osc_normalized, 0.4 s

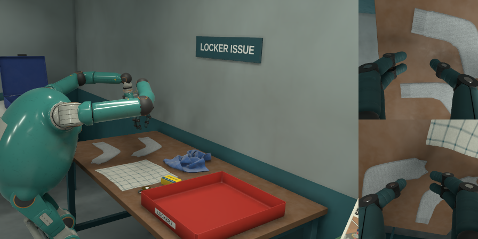R 521 -57 980, 0 -1 -100, -94 -34 0, 40, tips 0 -29 145, 12 27 146, -12 27 146. L 600 236 982, 17 0 -99, 4 -100 0, 39, tips 0 29 146, 12 -27 147, -12 -27 147. Base. Camera -382 -1758 1472, 55 81 -23, 83 -55 3

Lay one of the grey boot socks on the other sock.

[0.000, 0.000, 0.000, 0.000, 0.000, 0.000, 0.37, 0.000, 0.000, 0.000, 0.000, 0.000, 0.000, 0.000, 0.000, 0.000, 0.000, 0.000, 0.000, 0.000, 0.000, 0.000, 0.36, 0.000, 0.000, 0.000, 0.000, 0.000, 0.000, 0.000, 0.000, 0.000, 0.015, 0.074, 0.002]
